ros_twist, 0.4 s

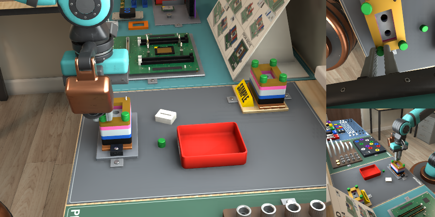R 509 224 83, 0 0 -100, 93 37 0, 14. Camera 851 -328 506, -31 78 -55, 94 35 -3

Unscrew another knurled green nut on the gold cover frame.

twist: {linear: {x: 0.002, y: -0.001, z: 0.000}, angular: {x: 0.00, y: 0.01, z: 2.07}}
gripper: {position: 0.000}
